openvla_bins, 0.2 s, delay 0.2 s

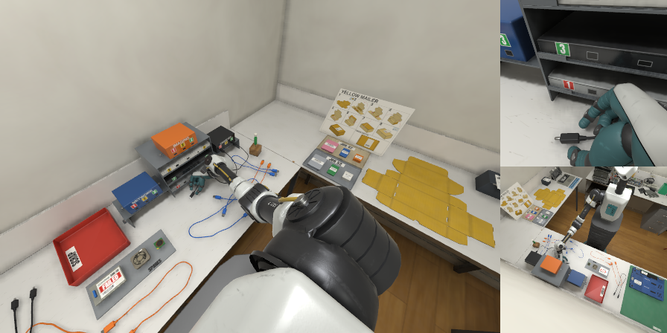R -287 122 857, -38 89 25, -79 -46 40, 15, tips 15 26 124, 15 68 125, 7 43 74, -10 40 66, -21 39 60. Base. Head -50 48. Camera 748, 0 -67 -75

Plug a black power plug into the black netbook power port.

128 131 130 128 128 128 39 128 128 128 128 128 128 128 128 128 128 128 128 128 128 128 128 128 128 128 128
